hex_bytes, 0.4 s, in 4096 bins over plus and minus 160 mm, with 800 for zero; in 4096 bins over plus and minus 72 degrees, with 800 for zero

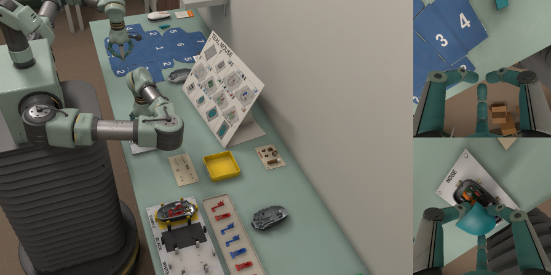R -206 1104 1173, 6 100 2, -84 6 -54, 57, tips 0 -30 145, 16 10 147, -54 30 146. L -357 1043 1566, 0 100 0, 26 0 -97, 14, tips 0 15 132, 13 -8 132, -13 -7 133. Base. Camera 1175, 1 70 72, 100 -1 0

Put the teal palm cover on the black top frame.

84287F83C80180783CB31800800800800800800800800800800800800800800800E5D800800800800800800800800800800800800
